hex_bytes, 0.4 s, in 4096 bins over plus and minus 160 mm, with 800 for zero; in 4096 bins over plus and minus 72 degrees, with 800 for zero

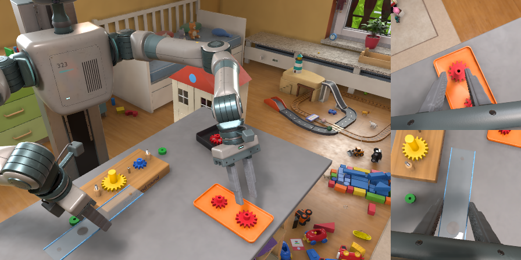R -246 613 531, 23 92 31, 79 0 -61, 53. L 139 656 646, 22 91 -34, -84 0 -54, 40. Base. Camera 738, 0 55 83, 100 1 0

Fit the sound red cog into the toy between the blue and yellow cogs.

8008008008008008009EF7F78168807FC7FC7FFB0F800800800
